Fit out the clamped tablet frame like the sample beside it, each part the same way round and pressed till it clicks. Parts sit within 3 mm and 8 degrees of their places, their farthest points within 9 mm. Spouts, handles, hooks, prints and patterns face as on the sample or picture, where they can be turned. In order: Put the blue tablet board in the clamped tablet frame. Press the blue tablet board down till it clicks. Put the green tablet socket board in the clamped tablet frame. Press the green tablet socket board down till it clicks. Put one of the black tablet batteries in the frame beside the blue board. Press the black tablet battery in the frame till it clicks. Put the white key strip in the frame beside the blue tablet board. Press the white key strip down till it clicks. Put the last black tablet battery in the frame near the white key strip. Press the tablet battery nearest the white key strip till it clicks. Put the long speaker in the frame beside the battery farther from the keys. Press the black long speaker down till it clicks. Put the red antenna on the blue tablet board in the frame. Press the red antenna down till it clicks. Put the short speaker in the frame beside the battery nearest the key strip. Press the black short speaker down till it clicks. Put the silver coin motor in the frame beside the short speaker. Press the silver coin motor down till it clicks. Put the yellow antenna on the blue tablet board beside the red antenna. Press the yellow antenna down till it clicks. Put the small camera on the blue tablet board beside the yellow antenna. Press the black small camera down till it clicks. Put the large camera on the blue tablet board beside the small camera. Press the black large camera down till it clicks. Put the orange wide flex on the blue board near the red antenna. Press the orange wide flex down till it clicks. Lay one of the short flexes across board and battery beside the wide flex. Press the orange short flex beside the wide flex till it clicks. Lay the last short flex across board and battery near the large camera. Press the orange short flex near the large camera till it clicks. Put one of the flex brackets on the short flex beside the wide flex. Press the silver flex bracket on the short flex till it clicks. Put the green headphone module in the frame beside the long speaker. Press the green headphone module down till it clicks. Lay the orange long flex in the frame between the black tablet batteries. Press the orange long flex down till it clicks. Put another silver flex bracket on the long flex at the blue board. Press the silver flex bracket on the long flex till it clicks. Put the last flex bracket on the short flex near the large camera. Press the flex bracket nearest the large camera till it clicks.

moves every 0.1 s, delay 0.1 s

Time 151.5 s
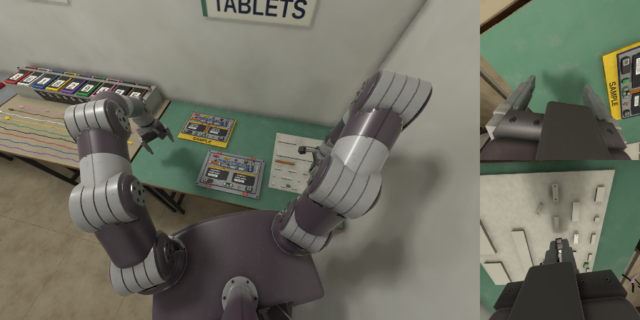C559 R573669340500600499496499400012e557550313 L404663370500600500575500566094e422567315

R441499502500470501500
R439499502500469501500
R439499502500470501500
R440499503500470502500
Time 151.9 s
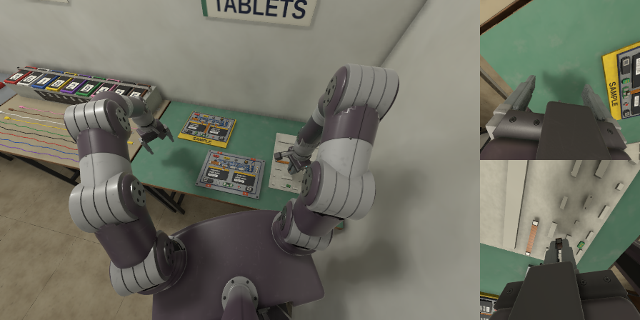C559 R549669341501600499538499407012e543548314 L404663370500600500575500566094e422567315

R439500503500469502500
R439500503500469502500
R439500503500470501500
R443500503500472501500
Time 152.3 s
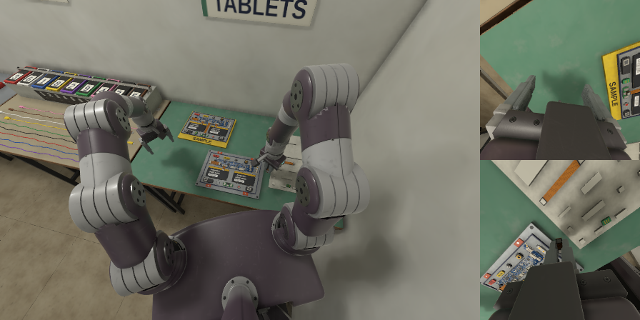C559 R524669343501600499574499432012e528549315 L404663370500600500575500566094e422567315

R448501502500474502500
R457503501500478502500
R467505501500483501500
R478506501500489501500
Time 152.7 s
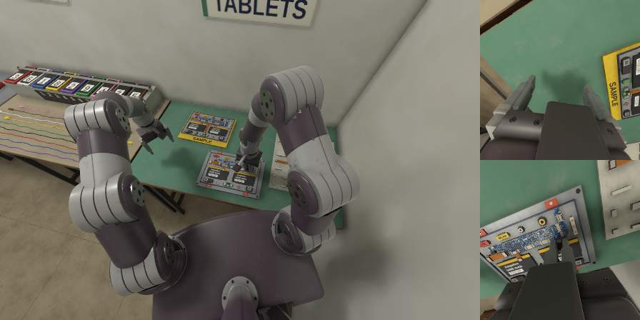C559 R503669344501600500593499464012e516551315 L404663370500600500575500566094e423567315

R486507500500493501500
R494508499
R499506500
hold
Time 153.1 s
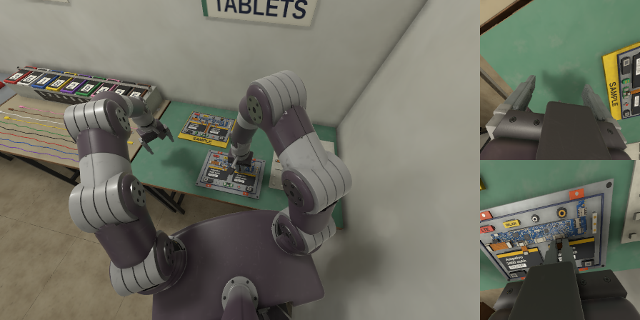C559 R496672344501600499597499475012e511554317 L404663370500600500575500566094e423567314

hold
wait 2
R500500499
hold
R501501499499499500500
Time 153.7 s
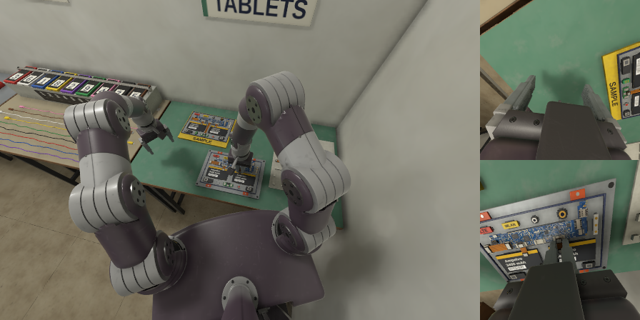C559 R496673345500600500597500475012e511555317 L404663370500600500575500566094e423567315

R501502499
R501503500
R500502500500500501510
R500501499500500501505
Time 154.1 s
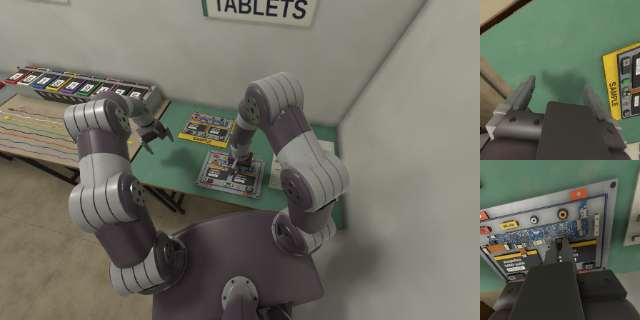C559 R496674345500600498597499476012e511555318 L404663370500600500575500566094e423567314

R501500499501500500500
hold
R500498499
R500496499
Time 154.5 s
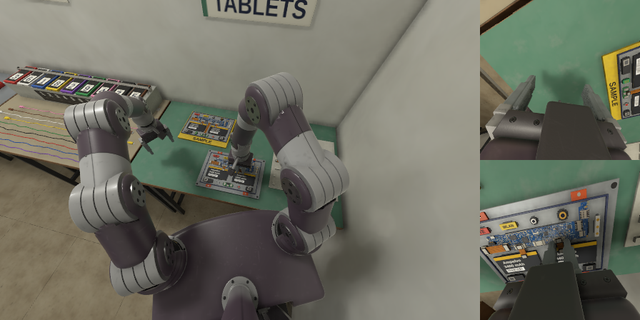C559 R496675345500600499597500476017e511556318 L404663370500600500575500566094e423567315

R500496500
R500497500
hold
hold
